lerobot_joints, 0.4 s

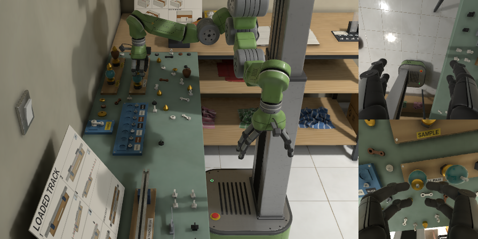R joints -5 -10 51 67 128 137 -130, 488 -166 85, 0 -1 -100, -13 -99 1, 29, tips 18 -23 131, 18 22 130, -18 20 130, -18 -20 130. L joints 94 -31 92 55 111 158 -160, 54 565 209, 0 0 -100, 100 7 0, 126, tips 18 74 147, 18 -74 147, -18 -74 147, -18 74 147. Torso joints 744. Base. Camera 305 1602 1016, 0 -83 -56, -100 0 -1
{"right_j1.pos": -4.5, "right_j2.pos": -10.3, "right_j3.pos": 50.9, "right_j4.pos": 66.8, "right_j5.pos": 127.8, "right_j6.pos": 137.2, "right_j7.pos": -130.2, "right_grip.pos": 23, "right_thumb_x.pos": 18.3, "right_thumb_y.pos": -23.0, "right_thumb_z.pos": 130.6, "right_index_x.pos": 18.4, "right_index_y.pos": 22.2, "right_index_z.pos": 130.5, "right_middle_x.pos": -18.4, "right_middle_y.pos": 20.2, "right_middle_z.pos": 129.6, "right_ring_x.pos": -18.4, "right_ring_y.pos": -20.2, "right_ring_z.pos": 129.9, "left_j1.pos": 94.3, "left_j2.pos": -30.8, "left_j3.pos": 92.4, "left_j4.pos": 54.9, "left_j5.pos": 111.1, "left_j6.pos": 158.4, "left_j7.pos": -159.5, "left_grip.pos": 100, "left_thumb_x.pos": 18.4, "left_thumb_y.pos": 74.0, "left_thumb_z.pos": 146.6, "left_index_x.pos": 18.4, "left_index_y.pos": -74.1, "left_index_z.pos": 146.5, "left_middle_x.pos": -18.4, "left_middle_y.pos": -74.1, "left_middle_z.pos": 146.5, "left_ring_x.pos": -18.4, "left_ring_y.pos": 74.1, "left_ring_z.pos": 146.5, "t1.pos": 743.7, "forward.pos": 0.0, "left.pos": 0.0, "turn_left.pos": 0.0}

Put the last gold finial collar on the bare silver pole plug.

{"right_j1.pos": -4.8, "right_j2.pos": -10.1, "right_j3.pos": 52.2, "right_j4.pos": 66.2, "right_j5.pos": 126.4, "right_j6.pos": 139.0, "right_j7.pos": -130.3, "right_grip.pos": 25, "right_thumb_x.pos": 18.3, "right_thumb_y.pos": -24.9, "right_thumb_z.pos": 130.6, "right_index_x.pos": 18.4, "right_index_y.pos": 24.3, "right_index_z.pos": 130.5, "right_middle_x.pos": -18.4, "right_middle_y.pos": 24.8, "right_middle_z.pos": 130.3, "right_ring_x.pos": -18.4, "right_ring_y.pos": -25.0, "right_ring_z.pos": 130.4, "left_j1.pos": 94.3, "left_j2.pos": -30.8, "left_j3.pos": 92.4, "left_j4.pos": 54.9, "left_j5.pos": 111.1, "left_j6.pos": 158.4, "left_j7.pos": -159.5, "left_grip.pos": 100, "left_thumb_x.pos": 18.4, "left_thumb_y.pos": 74.0, "left_thumb_z.pos": 146.6, "left_index_x.pos": 18.4, "left_index_y.pos": -74.1, "left_index_z.pos": 146.5, "left_middle_x.pos": -18.4, "left_middle_y.pos": -74.1, "left_middle_z.pos": 146.5, "left_ring_x.pos": -18.4, "left_ring_y.pos": 74.1, "left_ring_z.pos": 146.5, "t1.pos": 743.8, "forward.pos": 0.0, "left.pos": 0.0, "turn_left.pos": 0.0}
